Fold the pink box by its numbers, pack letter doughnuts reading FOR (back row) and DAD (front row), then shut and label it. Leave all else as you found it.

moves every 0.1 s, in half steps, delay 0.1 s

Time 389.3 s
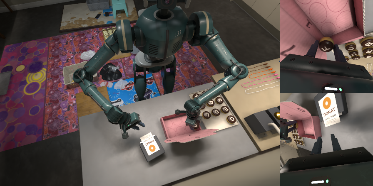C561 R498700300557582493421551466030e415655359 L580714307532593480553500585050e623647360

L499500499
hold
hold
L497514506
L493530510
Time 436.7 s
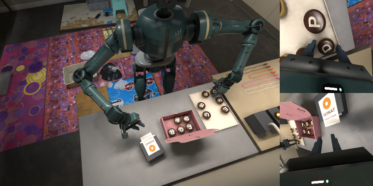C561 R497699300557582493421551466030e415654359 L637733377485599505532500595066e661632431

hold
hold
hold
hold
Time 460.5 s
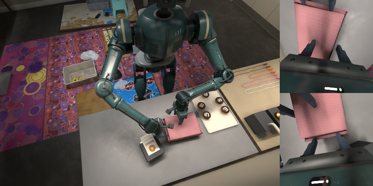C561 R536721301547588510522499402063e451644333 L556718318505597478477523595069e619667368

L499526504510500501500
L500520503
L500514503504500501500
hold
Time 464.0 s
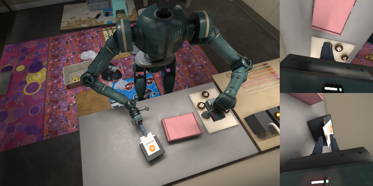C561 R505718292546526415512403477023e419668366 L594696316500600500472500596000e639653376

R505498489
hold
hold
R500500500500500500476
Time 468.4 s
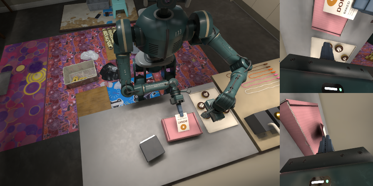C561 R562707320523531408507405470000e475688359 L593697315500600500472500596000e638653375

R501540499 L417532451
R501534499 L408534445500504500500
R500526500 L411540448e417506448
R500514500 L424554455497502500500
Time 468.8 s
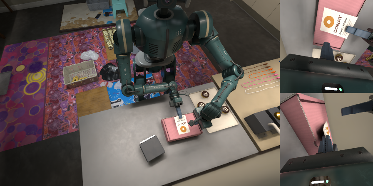C561 R562716319523531408507405470000e475690361 L576704306500600501474499597000e623656364

R500504500 L444566466497502500500
L468564481
L489552495
L500536500
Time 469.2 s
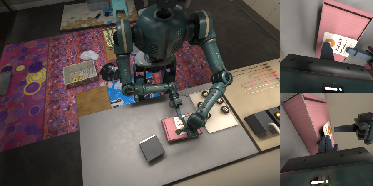C561 R562718319523531408507405470000e475691362 L564716298500600500476500597000e609659358

R500498500500500500514 L500522500
R500494500 L500514500
R499490504e500494494
R493490521e496498499
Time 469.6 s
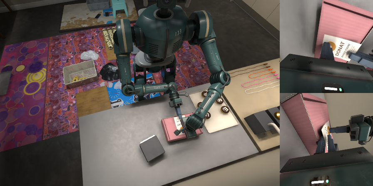C561 R562717319523531408507405470013e475691362 L564719298500600500476500597000e609661359

R488488538500500500530
R473476546503500500500
R456462538504500501500
R435468507
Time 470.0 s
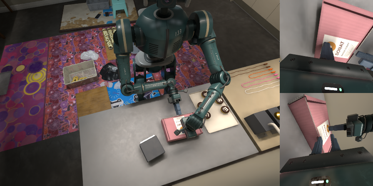C561 R559713327523531408507405469032e473691362 L564719298500600500476500597000e609661359

R419482475
R410490458e408472481 L499502504
R408490457e406464482 L496492513
R410488458503500500500 L492488531
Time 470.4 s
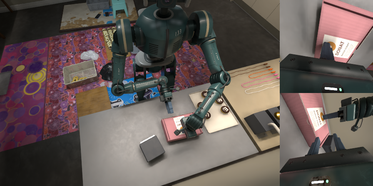C561 R543708324523533408507406468044e456688360 L564719298500600500476500597000e609661359

R409486460 L491490547
R409488460 L491504541
R413490461 L495518526
R427492466e432454507 L497520511
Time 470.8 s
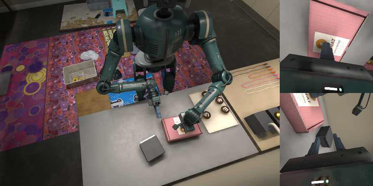C561 R524706316523534409508406467044e436679360 L562718306500600500476500597000e613663362

R446494476e452460504 L499516504
R470498488e476480505
hold
L499502507
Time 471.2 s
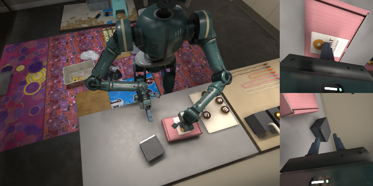C561 R512704310523534409508406467044e425671361 L561720307500600499476501597000e613664362

R501500499 L496490516
L491484533
L488488547
L491506541
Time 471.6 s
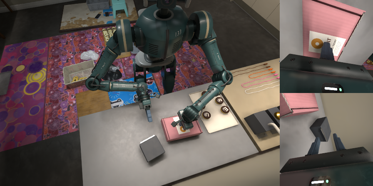C561 R512705310523534409508406467044e425671361 L560718311500600500476500597000e615664363

L493518524
L497522509
L499518504
L500514500
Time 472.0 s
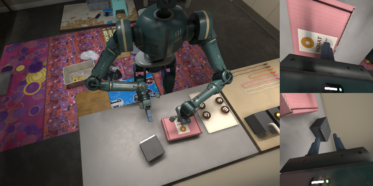C561 R512704310523534409508406467044e425671361 L559720317500600500476500597000e617666365

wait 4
R500502497
hold
hold
R500500497
hold
L500510500
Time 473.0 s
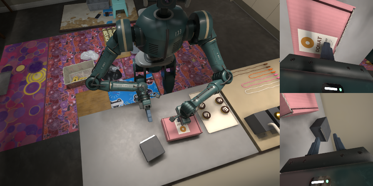C561 R512705310523534409508406467044e425671361 L559720317500600499476501597000e617666366

L500490500
L504462501503500500540
R500500500 L524432507500500500540e530468498
L548422516500500500540
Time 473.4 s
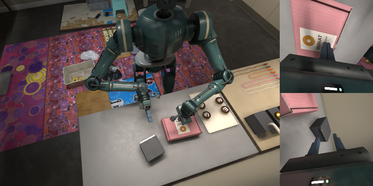C561 R512705310523534409508406467044e425671361 L560715317500600500476500597005e617665365

L577438524500500500540
L594460529500500500540
L604472533500500500533
L604474533
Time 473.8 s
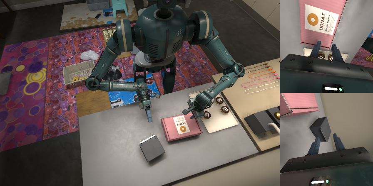C561 R512705310523534409508406467044e425671361 L577703322500600499476501597041e630659371

L604474533
L598476533503500500500
L584480528
L563486521
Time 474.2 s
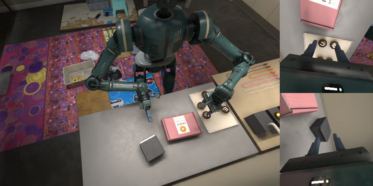C561 R512705310523534409508406467044e425671361 L598698329500600500475500597060e645653385

L534492511
hold
hold
hold
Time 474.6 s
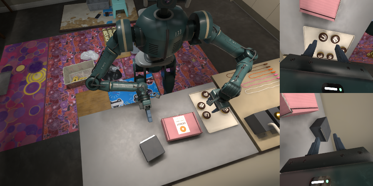C561 R512705310523534409508406467044e425671361 L604696331500600500476500597060e650651391

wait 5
R500500503
hold
R500500500
hold
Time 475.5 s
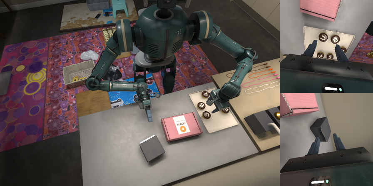C561 R512705310523534409508406467044e425671361 L604696331500600500476500597060e650651391

hold
hold
hold
hold
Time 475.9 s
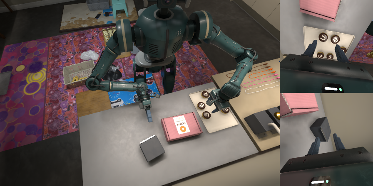C561 R512705310523534409508406467044e425671361 L604696331500600500476500597060e650651391

hold
hold
hold
hold
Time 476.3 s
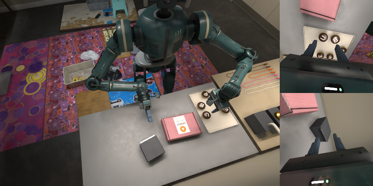C561 R512705310523534409508406467044e425671361 L604696331500600500476500597060e650651391

done
